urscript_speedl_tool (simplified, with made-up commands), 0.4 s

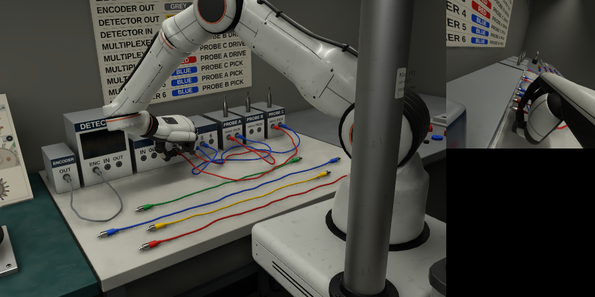R -154 442 1188, 3 89 46, 83 -28 48, 0, tips 25 51 154, 26 77 157, 10 64 90, -14 61 80, -31 59 73. Base. Camera 482, -2 34 94, 100 4 0

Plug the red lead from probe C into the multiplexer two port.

speedl(in_tool([0.003, 0.000, 0.002, 0.00, 0.00, 0.00]), a=5)
rq_move(255)
set_thumb([0.002, 0.007, -0.003])
set_index([0.001, -0.007, -0.004])
set_middle([0.000, 0.000, 0.000])
set_ring([0.000, 0.000, 0.000])
set_little([0.000, 0.000, 0.000])
set_base([0.000, 0.000, 0.000])
